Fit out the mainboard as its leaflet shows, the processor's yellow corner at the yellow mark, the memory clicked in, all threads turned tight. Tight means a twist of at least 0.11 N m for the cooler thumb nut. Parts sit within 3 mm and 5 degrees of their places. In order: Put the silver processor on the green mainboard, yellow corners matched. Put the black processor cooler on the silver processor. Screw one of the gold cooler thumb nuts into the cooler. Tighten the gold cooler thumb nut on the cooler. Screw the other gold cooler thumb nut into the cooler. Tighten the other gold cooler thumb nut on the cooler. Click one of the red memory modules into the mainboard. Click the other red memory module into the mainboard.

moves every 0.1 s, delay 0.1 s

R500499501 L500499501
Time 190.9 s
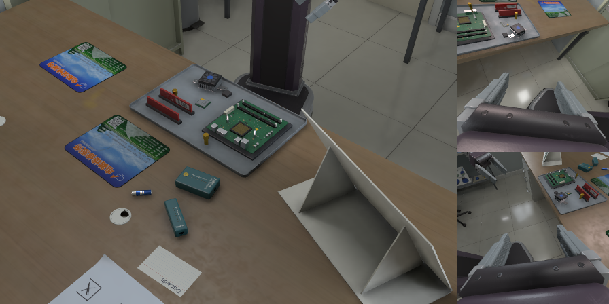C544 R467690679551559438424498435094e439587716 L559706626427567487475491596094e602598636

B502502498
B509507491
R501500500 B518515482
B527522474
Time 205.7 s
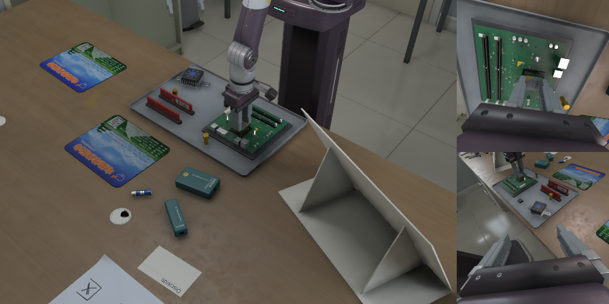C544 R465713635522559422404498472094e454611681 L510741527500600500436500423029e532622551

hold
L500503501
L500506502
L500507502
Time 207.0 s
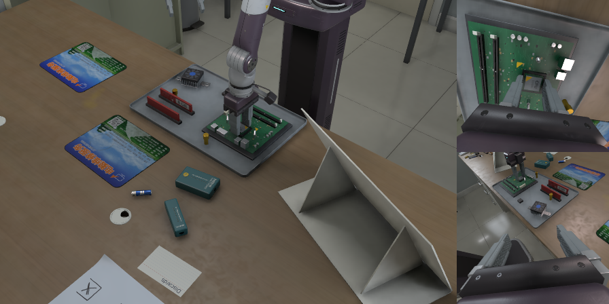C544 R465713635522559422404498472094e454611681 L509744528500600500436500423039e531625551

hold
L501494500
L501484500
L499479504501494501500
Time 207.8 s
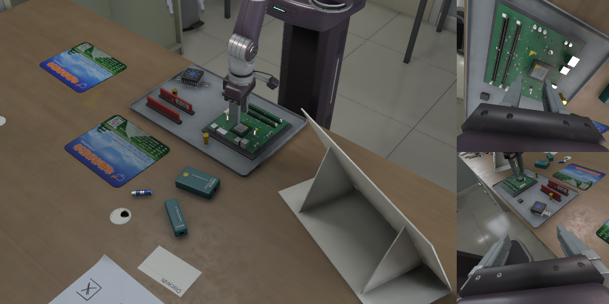C544 R465713635522559422404498472094e454611681 L508736532497600504454502411041e532618554

L490495526511459503500
L490497527512459502505
L490498527513459501500
L490499527513459500504
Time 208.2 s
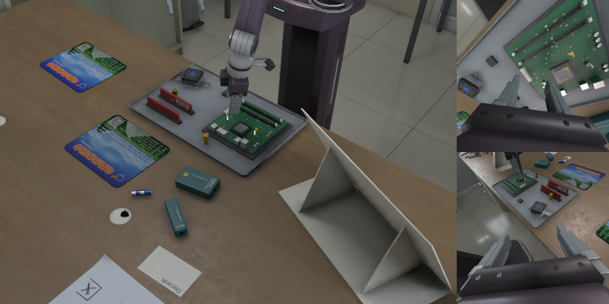C544 R465713635522559422404498472094e454611681 L503734544487598516518518403051e532616556

L490499526513459499500
L490499526514459498505
L490498526514459498500
L490498525514459498504
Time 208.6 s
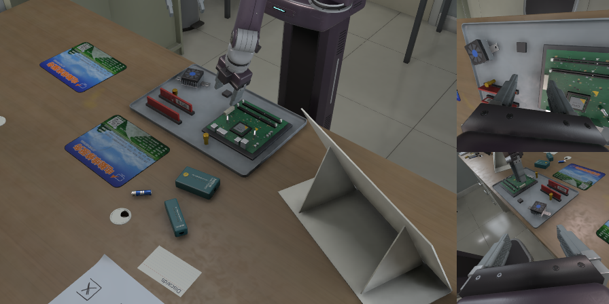C544 R465713635522559422404498472094e454611681 L498734555477594524569533435060e531616559

L490499525515460497500
L490499525516460497505
L490499525516461496500
L490498525516460496504
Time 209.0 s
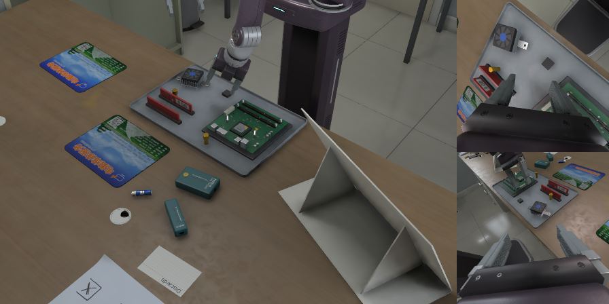C544 R465713635522559422404498472094e454611681 L493734565467590527593536491069e530616562

L490498525516460496500
Re501500500 L491499525516461496505e491501512
L491499524517461495500
L491500523517461495504
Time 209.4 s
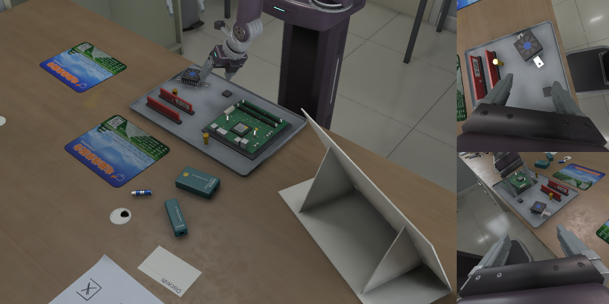C544 R465713635522559422404498472094e455611681 L489733575459587526585527545078e527616567

L491501523517462496500
L493502519515468497500
L496505513511476498500
L498505507506486498500
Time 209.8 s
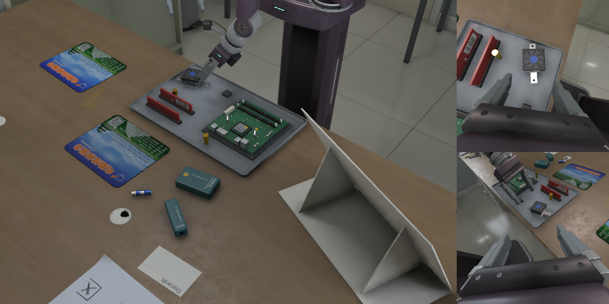C544 R465713635522559422404498472094e455611681 L485734584451584522546504588082e522617574

L500503503
hold
L501499500500500501500
hold
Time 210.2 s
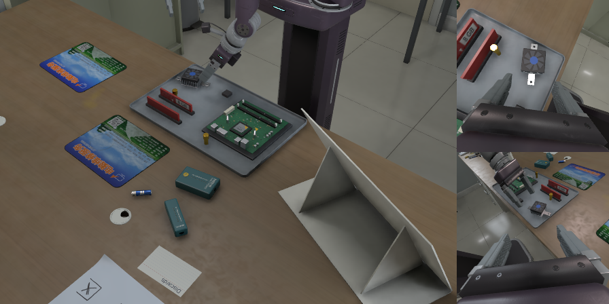C544 R465713635522559422404498472094e455611681 L484736585450584521539500592082e521618576

hold
L495499502
L488499504500499501500
L477499508500497501500
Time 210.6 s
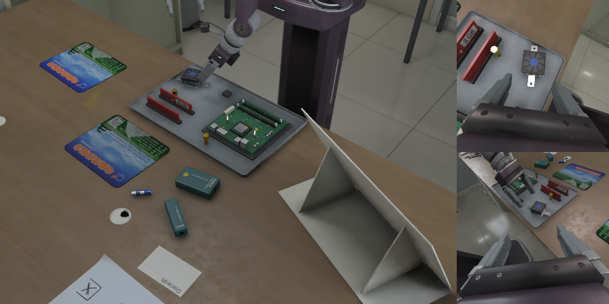C544 R465713635522559422404498472094e455611681 L482736586449584521538500592082e521619576

L470499511501495501500
L473499510501496501500
L482498506500497501500
L492498503
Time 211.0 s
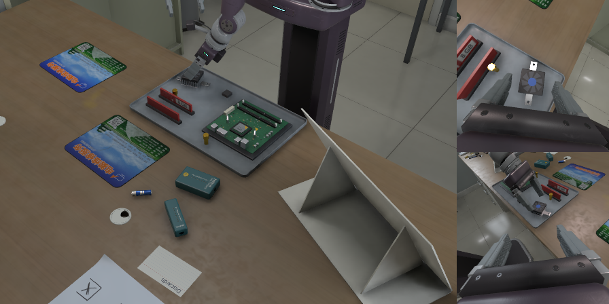C544 R465714635522559422404498472094e455611681 L471736590448583519533499594082e516620582

L499499501500500501500
hold
hold
L502506500500500500487
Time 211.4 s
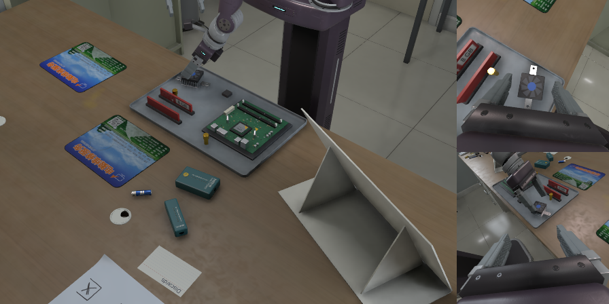C544 R465713635522559422404498472094e455610681 L470735590447583518533500595082e516620583

L502512500500499500500
L501514500
L501514500
L502511500
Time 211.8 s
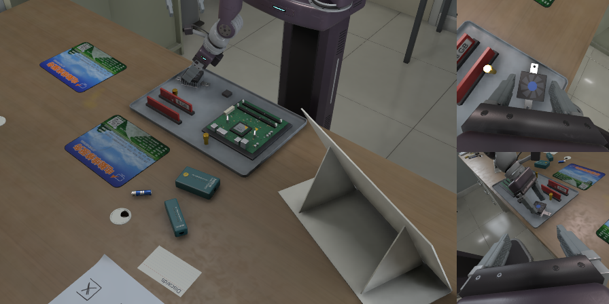C544 R465713635522559422404498472094e455611681 L470741590447583518532500595069e514624583

L502508500
L501504500
hold
hold
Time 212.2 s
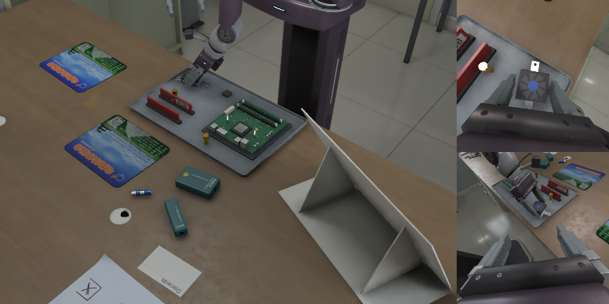C544 R465713635522559422404498472094e455610681 L470744590447583518532500595069e513628582

hold
L501499500500500500470
hold
hold
hold
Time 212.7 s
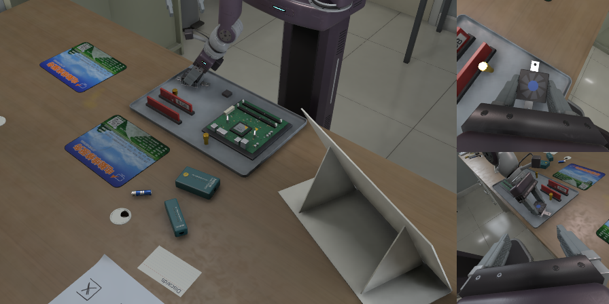C544 R465713635522559422404498472094e455611681 L470744590447583518532500595055e513628583

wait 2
L501489500
L502478499
L504471494500501502500
L509471487500503503500
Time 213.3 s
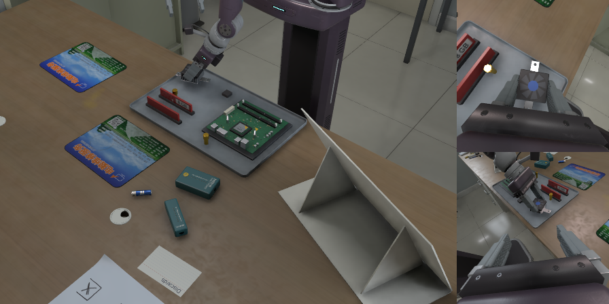C544 R465713635522559422404498472094e455611681 L470740590447583518532500595055e514624583

L516474474500505504500
L522479463500506505500
L526487457500507505500
L528495456499508504500
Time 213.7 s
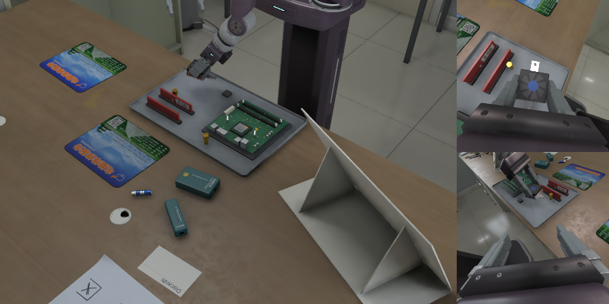C544 R465713635522559422404498472094e455611681 L476729580443580521538502593055e523616574

L529499454499508503500
L529499454499508502500
L529500454499508500500
L529500454498507499500
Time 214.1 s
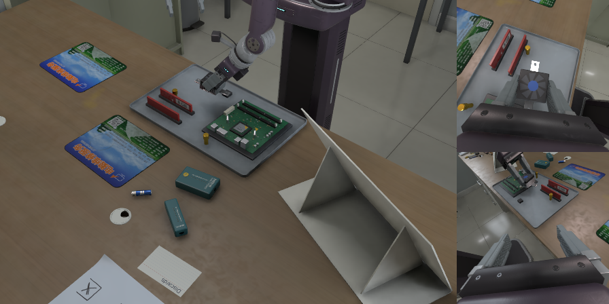C544 R465713635522559422404498472094e455611681 L489728559443577528550505587055e534616557

L529500454498507498500
L530500453499507496500
L530502454499507494500
L529505457499507494500
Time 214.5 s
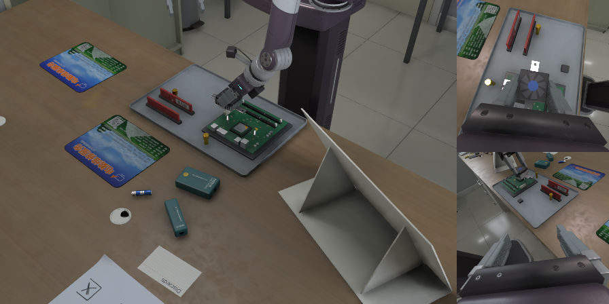C544 R465713635522559422404498472094e455611681 L500728542448579532558505582055e544618545

L521510469499505495500
L512513483499502496500
L505509494
hold
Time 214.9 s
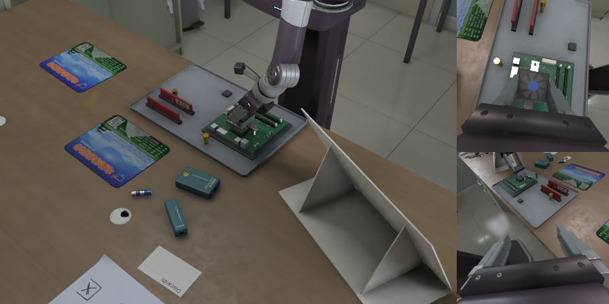C544 R465713635521559422404498472094e455611681 L508732529456583535564501577055e548624539

L501499500
hold
hold
L500501500501501500500
L500503500502501501500
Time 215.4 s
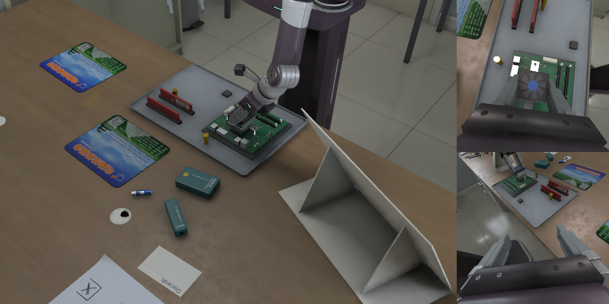C544 R465713635522559422404498472094e455611681 L509733528457583534563501577055e548624539

L500504500
L501503500
L501502501
hold
